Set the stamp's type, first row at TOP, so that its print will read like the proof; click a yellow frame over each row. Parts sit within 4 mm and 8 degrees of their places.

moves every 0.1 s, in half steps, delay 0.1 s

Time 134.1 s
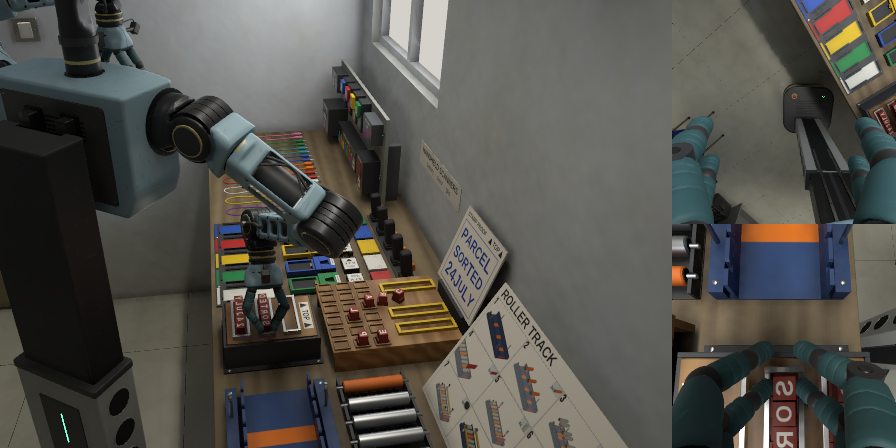C529 R469715520508589455402500481015t519485631i519515631m481516631r481484631e502635487 L375611616500600500591500458112t519566631i519434631m481434631r481566631e300570603

Rm500491496
Rr500509497
Rm500490497
Rt500492500i500508500m500499498r500500498
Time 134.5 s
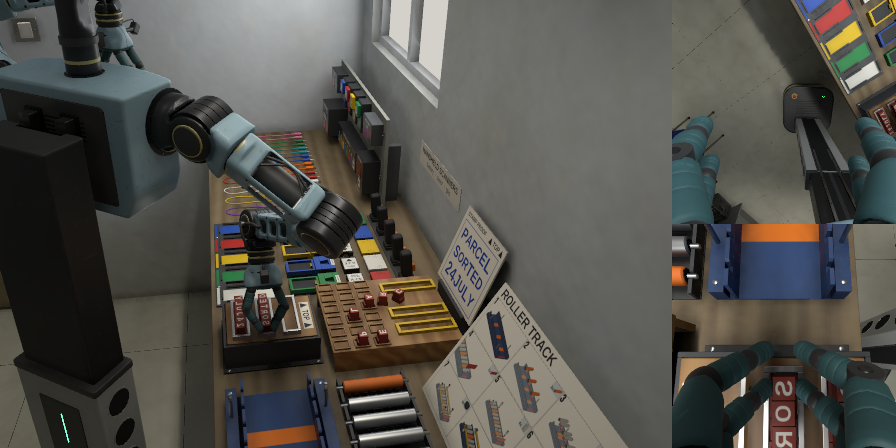C529 R469716520509589455402500481015t519485631i519515631m481516631r481484631e502635487 L375611616500600500591500458112t519566631i519434631m481434631r481566631e300570603

Rm500501498r500499498
Rm500502498r500498498
Rt500498500i500503500m500503499r500498499
Rm500503500r500497500
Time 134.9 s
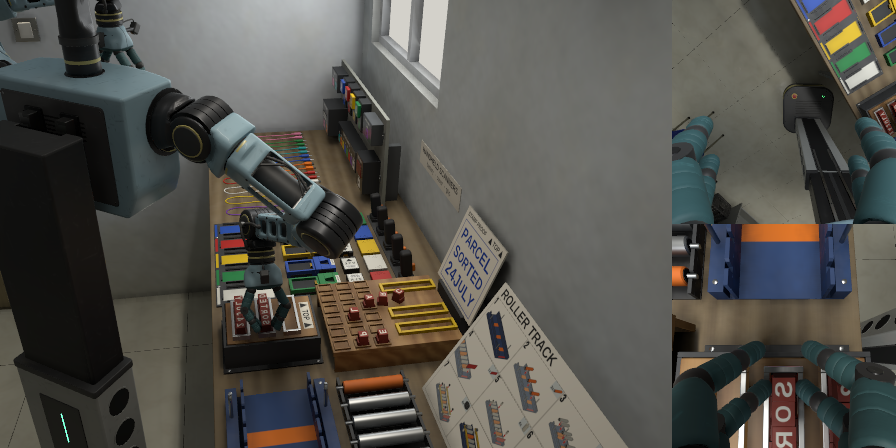C529 R469716520509589455402500481030t519477631i519523631m481518629r481482629e502635487 L375611616500600500591500458112t519566631i519434631m481434631r481566631e300570603

Rm500504501r500496501
R501492498m500504502r500496502
R501476498
R506464501r500498501
R518458504
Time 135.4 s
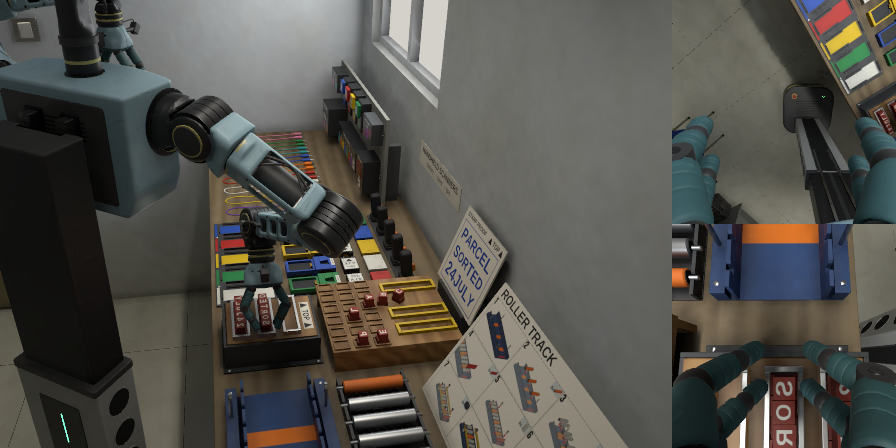C529 R469714520509589455402500481029t519477631i519523631m481522631r481477631e502634487 L375611616500600500591500458112t519566631i519434631m481434631r481566631e300570603

R540462513
R571474523
R598486532
R618494537
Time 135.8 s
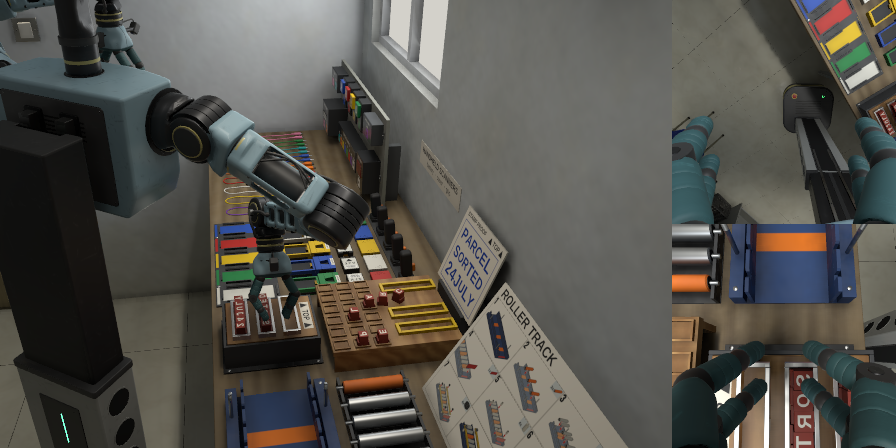C529 R475709523509589455402500481029t519477631i519523631m481523631r481477631e505630487 L375611616500600500591500458112t519566631i519434631m481434631r481566631e300570603

R629496540
R633498542502500501500
R632498544
R627498541
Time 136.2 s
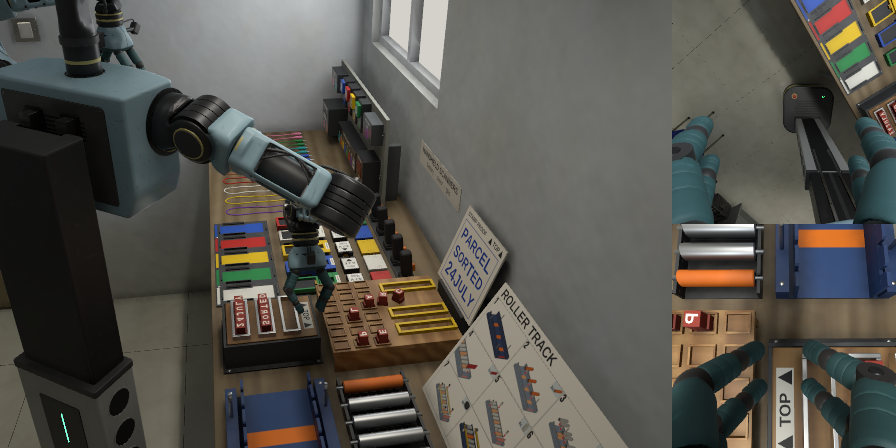C529 R495708529508589455402499481029t519477631i519523631m481523631r481477631e508625488 L375611616500600500591500458112t519566631i519434631m481434631r481566631e300570603

R617502539
R600508533
R579516525
R552522516
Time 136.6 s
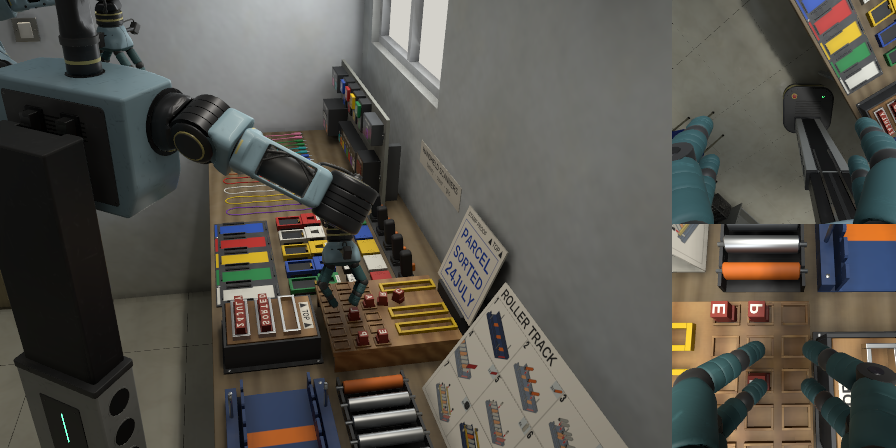C529 R512709535508589455402499481029t519477631i519523631m481523631r481477631e508625491 L375611616500600500591500458112t519566631i519434631m481434631r481566631e300570603

R530522508
R512516503
hold
hold
